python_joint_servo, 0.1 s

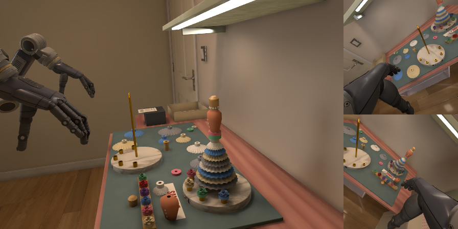R joints 48 65 -61 111 45 -98 42, 495 -199 1081, 0 0 -100, 100 0 0, 96, tips 15 -12 123, 21 106 124, 4 106 125, -13 107 122, -28 104 102. L joints 59 59 -52 109 48 -98 22, 490 295 1085, 0 0 -100, -100 0 0, 96, tips 15 12 123, 21 -106 124, 4 -106 125, -13 -107 122, -28 -104 102. Torso joints 630. Base. Camera 617 -704 1245, 24 93 -27, 96 -26 -7
right.servo_j([0.829, 1.139, -1.072, 1.943, 0.784, -1.711, 0.729])
right.gripper.move(0.096)
right.move_thumb(0.015, -0.012, 0.123)
right.move_index(0.021, 0.106, 0.124)
right.move_middle(0.004, 0.106, 0.125)
right.move_ring(-0.013, 0.107, 0.122)
right.move_little(-0.028, 0.104, 0.102)
left.servo_j([1.035, 1.033, -0.914, 1.899, 0.836, -1.705, 0.379])
left.gripper.move(0.096)
left.move_thumb(0.015, 0.012, 0.123)
left.move_index(0.021, -0.106, 0.124)
left.move_middle(0.004, -0.106, 0.125)
left.move_ring(-0.013, -0.107, 0.122)
left.move_little(-0.028, -0.104, 0.102)
torso.move(0.630)
base.move(0.000, 0.000, 0.000)

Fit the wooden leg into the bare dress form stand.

right.servo_j([0.821, 1.141, -1.075, 1.931, 0.782, -1.707, 0.728])
left.servo_j([1.032, 1.033, -0.916, 1.885, 0.834, -1.698, 0.374])
base.move(0.023, 0.014, -0.008)
